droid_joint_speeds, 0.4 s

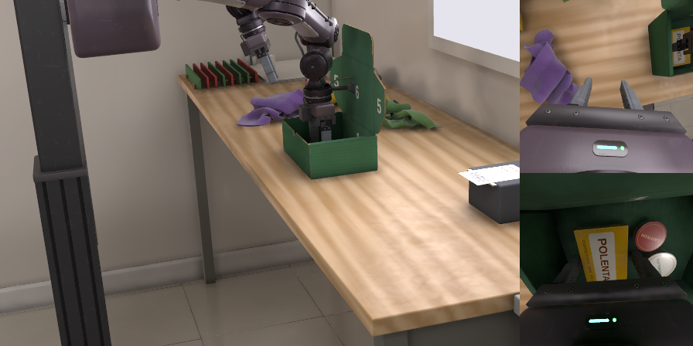R joints 75 7 -105 66 -68 -7 151, 496 -10 17, 0 0 -100, -2 -100 0, 88. L joints 50 68 -58 120 -72 -22 115, 453 244 153, 30 -14 -94, -29 -95 5, 50. Torso joints 840. Base. Camera -52 -1795 585, 20 93 -31, 97 -24 -7

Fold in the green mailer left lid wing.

[0.33, 0.24, 0.22, 0.59, -0.34, 0.04, 0.25, 0.20, -0.11, 0.04, 0.12, -0.07, 0.70, 0.48, -1.02, 0.54, 0.001, 0.000, 0.000, 0.000]
